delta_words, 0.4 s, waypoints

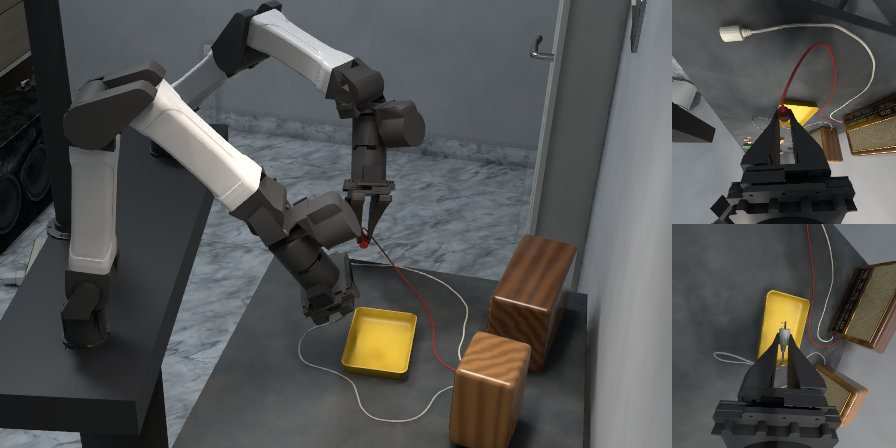R 43 866 1210, 52 83 19, 86 -51 -6, 13. L 65 862 1368, -1 84 -54, 100 6 8, 14. Camera 958, 1 52 85, 100 -2 0

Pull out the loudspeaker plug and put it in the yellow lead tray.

R right 34 down 7 near 25 tipnear 7 cw 10 tipleft 1 close 10 L right 32 down 2 away 7 tipnear 5 cw 2 tipright 5 close 10
